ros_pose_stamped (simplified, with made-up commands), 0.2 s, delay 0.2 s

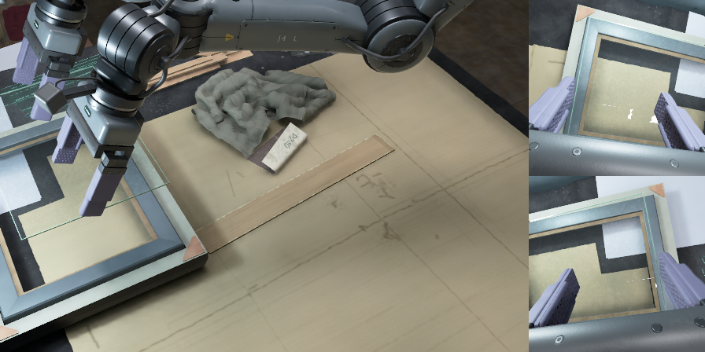R 694 -104 171, 50 5 -86, 2 -100 -4, 94. L 688 102 170, 50 -2 -86, 4 -100 5, 94. Base. Camera 759 754 795, -33 -62 -71, -88 47 0
right_pose: {position: {x: 0.6942, y: -0.1037, z: 0.1714}, orientation: {x: -0.965, y: -0.002, z: -0.261, w: 0.023}}
right_gripper: {position: 0.0940}
left_pose: {position: {x: 0.6883, y: 0.1016, z: 0.1702}, orientation: {x: 0.965, y: 0.026, z: 0.260, w: 0.017}}
left_gripper: {position: 0.0940}
base: {forward: 0.0000, left: 0.0000, turn_left: 0.000}

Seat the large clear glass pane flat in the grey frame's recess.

right_pose: {position: {x: 0.6919, y: -0.0939, z: 0.1721}, orientation: {x: -0.965, y: -0.004, z: -0.260, w: 0.033}}
left_pose: {position: {x: 0.6862, y: 0.0971, z: 0.1717}, orientation: {x: 0.965, y: 0.023, z: 0.259, w: 0.025}}
base: {forward: 0.0002, left: -0.0003, turn_left: 0.001}
